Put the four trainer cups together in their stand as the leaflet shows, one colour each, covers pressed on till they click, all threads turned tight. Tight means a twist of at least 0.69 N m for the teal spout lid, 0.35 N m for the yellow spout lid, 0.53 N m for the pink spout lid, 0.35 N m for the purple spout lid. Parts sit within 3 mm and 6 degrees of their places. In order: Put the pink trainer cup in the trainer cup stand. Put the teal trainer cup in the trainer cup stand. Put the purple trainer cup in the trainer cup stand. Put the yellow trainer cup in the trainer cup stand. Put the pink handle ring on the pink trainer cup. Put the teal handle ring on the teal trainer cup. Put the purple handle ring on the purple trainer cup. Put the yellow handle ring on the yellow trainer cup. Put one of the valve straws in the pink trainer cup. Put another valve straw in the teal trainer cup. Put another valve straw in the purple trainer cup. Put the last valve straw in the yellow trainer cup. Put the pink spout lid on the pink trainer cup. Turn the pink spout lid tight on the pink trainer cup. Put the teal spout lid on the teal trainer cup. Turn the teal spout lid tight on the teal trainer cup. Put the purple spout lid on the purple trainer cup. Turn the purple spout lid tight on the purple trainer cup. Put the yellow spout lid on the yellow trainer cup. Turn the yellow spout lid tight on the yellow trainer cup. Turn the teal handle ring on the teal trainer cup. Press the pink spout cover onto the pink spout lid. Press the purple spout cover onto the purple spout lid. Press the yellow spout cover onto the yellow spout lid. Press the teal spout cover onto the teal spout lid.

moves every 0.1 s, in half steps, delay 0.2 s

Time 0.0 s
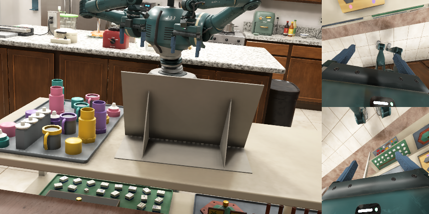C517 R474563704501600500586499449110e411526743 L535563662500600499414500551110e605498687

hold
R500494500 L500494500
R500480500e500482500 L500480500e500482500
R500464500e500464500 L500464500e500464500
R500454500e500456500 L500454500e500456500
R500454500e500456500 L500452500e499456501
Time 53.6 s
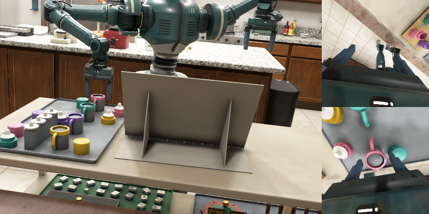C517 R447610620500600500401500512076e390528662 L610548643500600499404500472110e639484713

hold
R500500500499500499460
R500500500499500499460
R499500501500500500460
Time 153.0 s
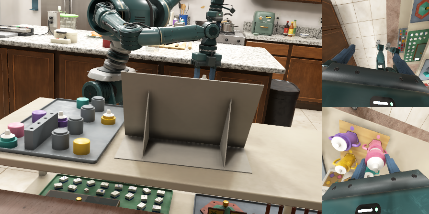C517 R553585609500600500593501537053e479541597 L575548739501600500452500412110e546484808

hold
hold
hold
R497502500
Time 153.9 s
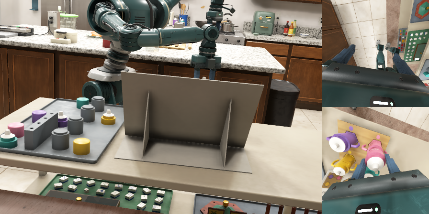C517 R553587609500600500593500537053e479542597 L575548739501600500452500412110e546484808

R500510500
R500508500
R500506500
R500508500
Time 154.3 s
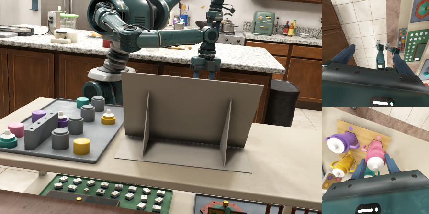C517 R552589609500600500593500537053e479543597 L575548739501600500452500412110e546484808

R500508500
R500508500
R500508500
R500510500
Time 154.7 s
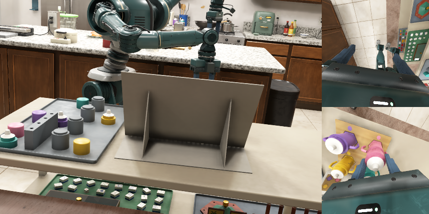C517 R552591609500600500593500537053e478543597 L575548739501600500452500412110e546484808

R500510500
R500508500
R501508501
R501508501
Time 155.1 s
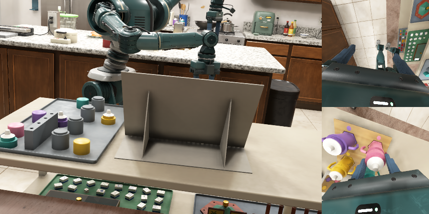C517 R552593609500600500593500537053e478544597 L575548739501600500452500412110e546484808

R500506500
hold
hold
R500504500501512501500
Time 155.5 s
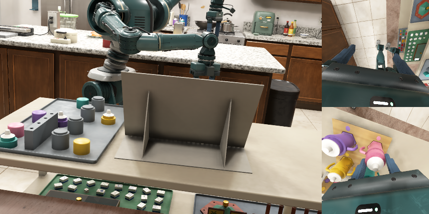C517 R553594609500600500593500537053e478545597 L575548739501600500452500412110e546484808

R500504500500538500500
R499504501500562500500
R499506499500578500500
R500506500500588500500
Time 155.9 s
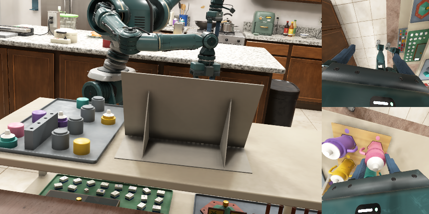C517 R553594609500600500598500519053e478545598 L575548739501600500452500412110e546484808

R500504500500592500500
R500506500500592500500
R500506500500592500500
R499506501500592500500
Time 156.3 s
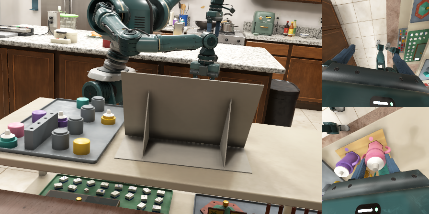C517 R553594609500600500589500454053e478547598 L575548739501600500452500412110e546484808

R499504501500592500500
R500504500500592500500
R500506500500590500500
R500506500500590500500
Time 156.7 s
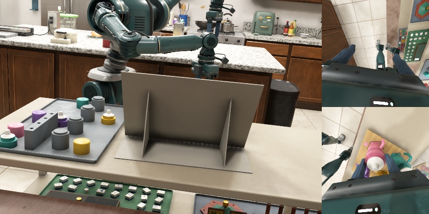C517 R553594609500600500539500408053e478549599 L575548739501600500452500412110e546484808

R500504500500592500500
R500506500499592499500
R499506501499592499500
R500506500499592499500
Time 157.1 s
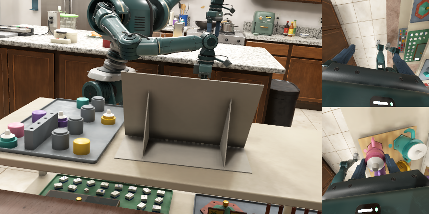C517 R553594609500600500472500404053e479551600 L575548739501600500452500412110e546484808

R500504500500592500500
R500506500500592500500
R500506500500592500500
R500506500499592499500
